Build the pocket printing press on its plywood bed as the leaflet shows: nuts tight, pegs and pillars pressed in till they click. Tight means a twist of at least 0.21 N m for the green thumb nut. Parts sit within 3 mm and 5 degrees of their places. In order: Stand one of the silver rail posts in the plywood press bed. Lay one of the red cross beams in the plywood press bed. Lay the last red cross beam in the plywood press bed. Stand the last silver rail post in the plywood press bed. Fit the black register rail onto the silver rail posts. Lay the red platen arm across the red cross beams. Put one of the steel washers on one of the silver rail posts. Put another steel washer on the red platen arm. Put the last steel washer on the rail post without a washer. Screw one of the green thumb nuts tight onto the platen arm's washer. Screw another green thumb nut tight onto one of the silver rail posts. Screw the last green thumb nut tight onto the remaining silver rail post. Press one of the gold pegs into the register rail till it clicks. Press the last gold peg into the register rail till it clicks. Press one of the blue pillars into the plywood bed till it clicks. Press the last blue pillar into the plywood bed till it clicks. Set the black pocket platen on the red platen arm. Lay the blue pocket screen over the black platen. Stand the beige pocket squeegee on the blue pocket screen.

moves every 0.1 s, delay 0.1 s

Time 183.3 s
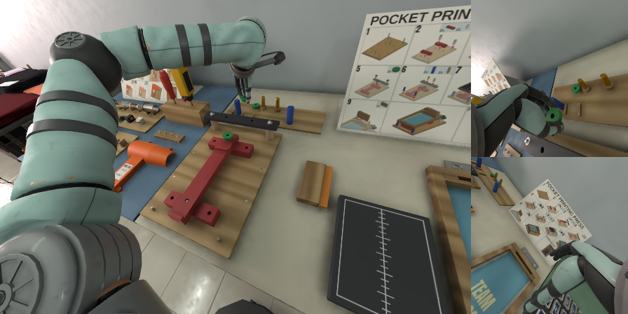C546 R614541271500600500527500596081t513490603i518589604m503590605e615522178 L496570379500600502533501405021t514479604i520445605m506444605e435518325 E536535

L447499496500481501500
L450500495500481501500
L461504496500486501500
L474509498500491501500
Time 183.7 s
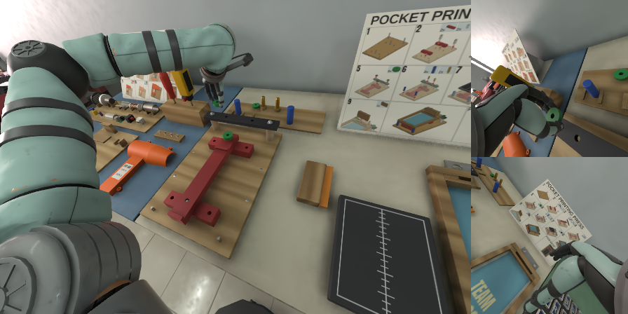C546 R614541271500600500527500596081t513490603i518589604m503590605e615522178 L472570378500600502559501419021t514479604i520445605m506444605e422517321 E536535

L487508499
L496504499
L499501499500499500500
L500500498
